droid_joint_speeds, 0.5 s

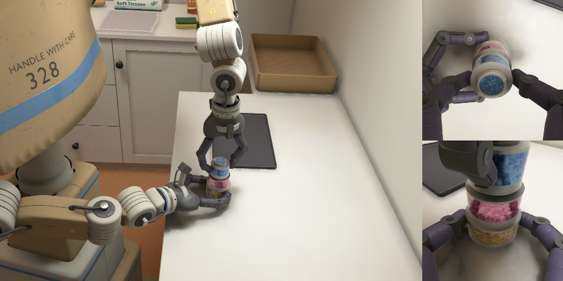R joints 2 -8 -23 78 -28 -14 79, 401 98 838, 55 78 -30, 82 -57 0, 50, tips 0 -33 145, 0 34 146. L joints 106 -1 -128 85 -53 18 31, 406 101 907, 0 0 -100, 82 57 0, 36, tips 0 26 145, 0 -27 146. Torso joints 541. Base. Camera 555 -658 1544, -18 79 -59, 96 26 5

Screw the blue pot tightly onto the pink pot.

[0.00, 0.00, 0.00, 0.00, 0.00, 0.00, 0.00, 0.72, 0.000, 0.000, 0.000, 0.000, 0.000, 0.000, 0.00, 0.00, 0.02, 0.02, -0.02, -0.02, -2.13, 0.83, 0.000, 0.000, 0.000, 0.000, 0.000, 0.000, -0.001, 0.000, 0.000, 0.000]
